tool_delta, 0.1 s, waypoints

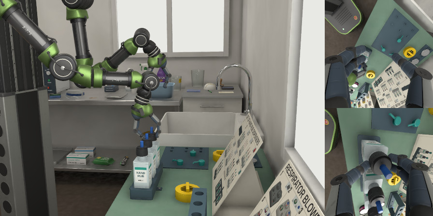R -58 417 1430, 29 96 1, 95 -29 5, 35, tips 0 -26 145, 12 27 147, -12 26 146. L -27 233 1631, 0 100 0, 94 0 34, 54, tips 0 36 145, 12 -35 146, -12 -35 146. Base. Camera 592, 0 20 98, 100 2 0

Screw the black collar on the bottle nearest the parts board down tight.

R502501501500474587485t500516494i500484496m500486497 L500500500500500501501t500500500i500499500m500498500 B500500500
